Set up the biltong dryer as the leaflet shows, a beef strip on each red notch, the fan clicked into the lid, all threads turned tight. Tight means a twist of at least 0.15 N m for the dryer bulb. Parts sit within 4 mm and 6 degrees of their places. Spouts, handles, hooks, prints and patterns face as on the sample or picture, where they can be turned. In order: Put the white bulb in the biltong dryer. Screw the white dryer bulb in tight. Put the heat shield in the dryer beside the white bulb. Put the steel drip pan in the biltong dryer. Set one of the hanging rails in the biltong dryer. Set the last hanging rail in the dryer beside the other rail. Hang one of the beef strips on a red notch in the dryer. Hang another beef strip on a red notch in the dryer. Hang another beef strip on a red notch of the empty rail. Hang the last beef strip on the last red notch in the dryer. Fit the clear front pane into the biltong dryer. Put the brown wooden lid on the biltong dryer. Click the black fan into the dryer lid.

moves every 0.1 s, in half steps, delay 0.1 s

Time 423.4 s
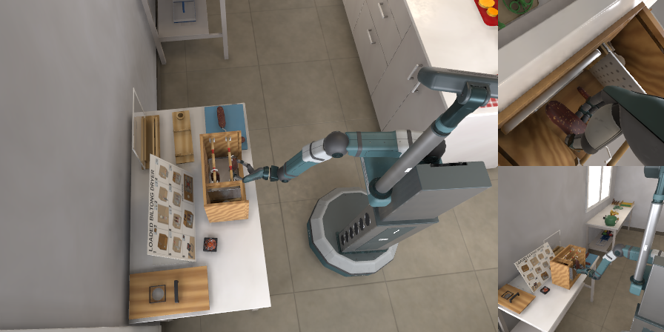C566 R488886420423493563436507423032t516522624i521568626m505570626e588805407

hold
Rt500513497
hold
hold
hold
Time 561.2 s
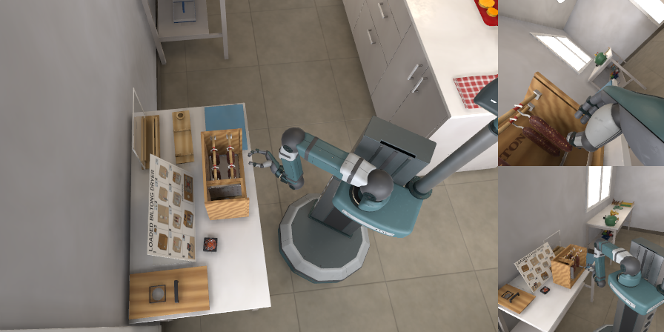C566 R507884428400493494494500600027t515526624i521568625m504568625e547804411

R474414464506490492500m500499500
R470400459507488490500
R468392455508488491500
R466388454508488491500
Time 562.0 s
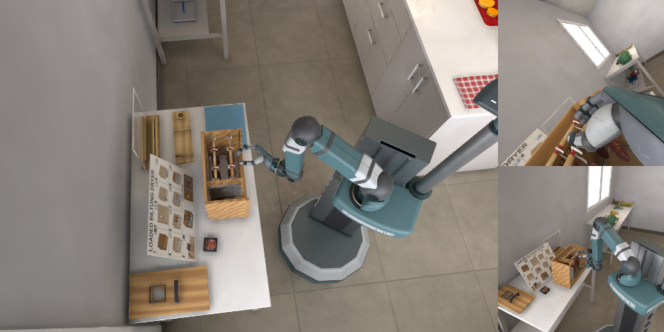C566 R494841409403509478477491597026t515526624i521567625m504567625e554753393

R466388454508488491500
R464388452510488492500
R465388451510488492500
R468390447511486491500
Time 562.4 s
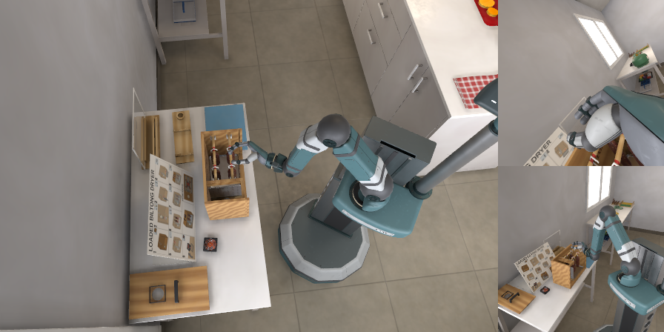C566 R487817399406517470467487594026t515526624i521567625m504567625e572731380

R468392443512486489500
R471400431515484488500
R477410418516480487500
R482428404519478486500
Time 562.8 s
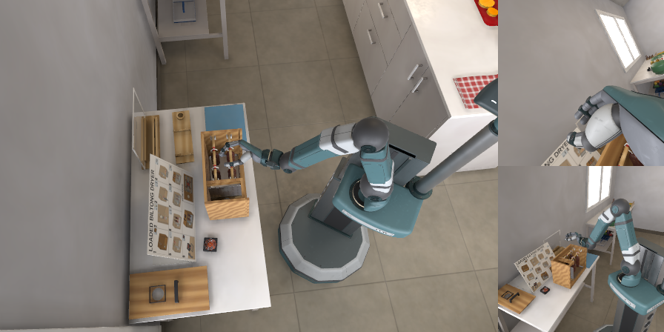C566 R482798387411527462457481588026t515526624i521567625m504567625e588721372

R489444392522474485500
R496464382523472487500
R502480377523470487500
R509492374525468488500
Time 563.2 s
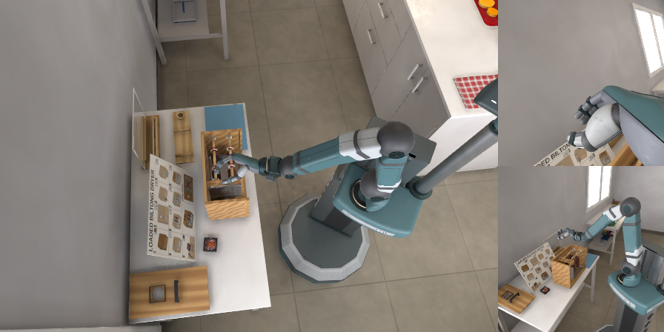C566 R481788361425545451436473572026t515526624i521567625m504567625e605717365

R514496373525468488500
R520498375527466489500
R528498374525466490500
R534498376527464492500
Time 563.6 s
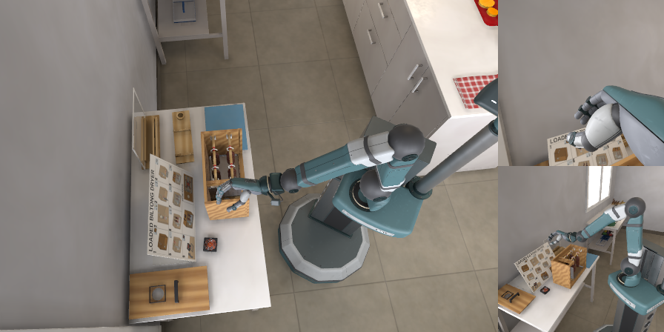C566 R485788336442560445419467549026t515526624i521567625m504567625e610716363

R538500377528464494500
R544500378528464494500
R550502380527462496500
R560508384527462496500
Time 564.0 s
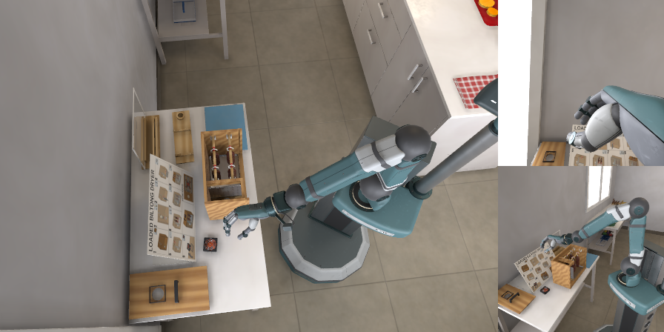C566 R494788314457572446410463523026t515526624i521567625m504567625e613716363

R567516391527462499500
R576526399527462499500
R582538408526462500500
R589548420525462502500
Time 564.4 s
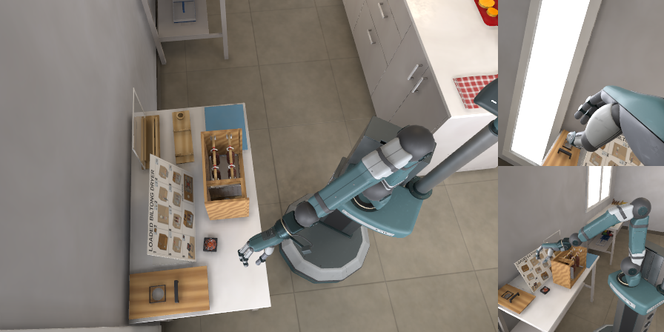C566 R509792293472583452408463489026t515526624i521567625m504567625e615716363

R591558431523464501500
R595566443522464503500
R595570450521464504500
R597572454521464504500
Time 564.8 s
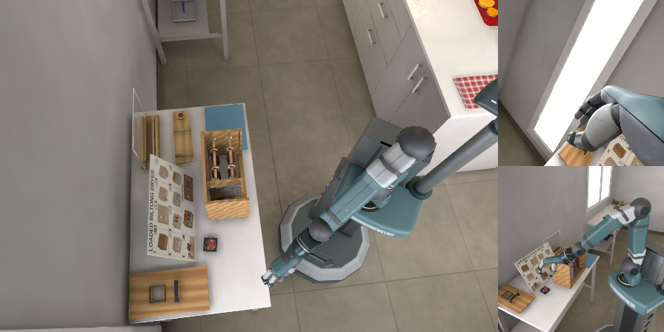C566 R531806280482591463417465456026t515526624i521567625m504567625e615716362

R596570456519464503500
R587566459517468504500
R575556466514472504500
R554542476511480502500
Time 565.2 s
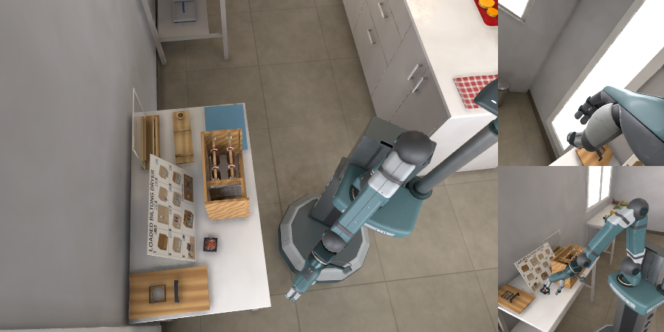C566 R548819273486595471432470434026t515526624i521567625m504567625e612716358

R534526484506486502500
R518512490
R508504496
hold
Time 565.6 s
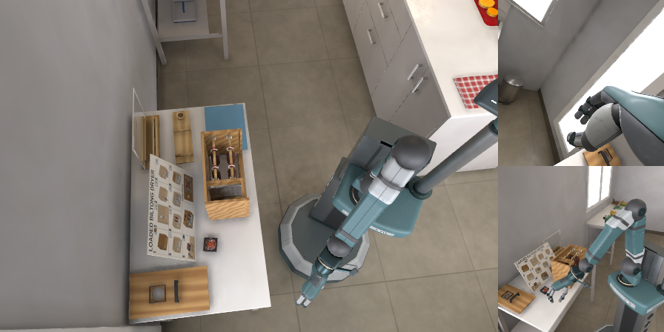C566 R553823271487595473436471429026t515526624i521567625m504567625e611716356

hold
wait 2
B500500498
B499500492
B497500482
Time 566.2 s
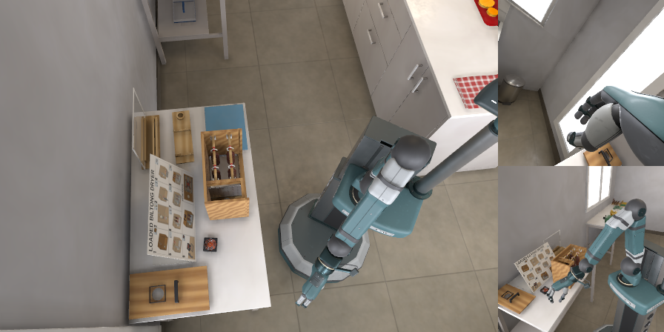C566 R553823271487595473436471429026t515526624i521567625m504567625e611716356

B495500471
B493500460
R499500502 B491500451
B490501443
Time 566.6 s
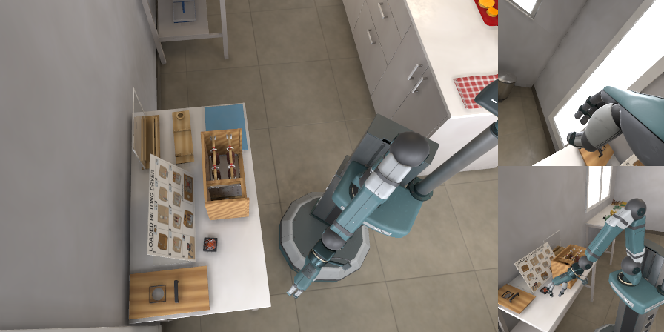C566 R543823281484595474429471436026t515526624i521567625m504567625e611716360

B489501435
B488501429
R499500502 B486501423
B485501418
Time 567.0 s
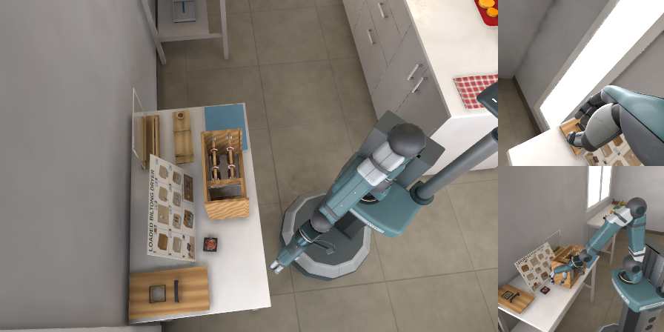C566 R529823303480595478418471451026t515526624i521567625m504567625e610716367

B485501414
B485501412
B484502411
B484502411
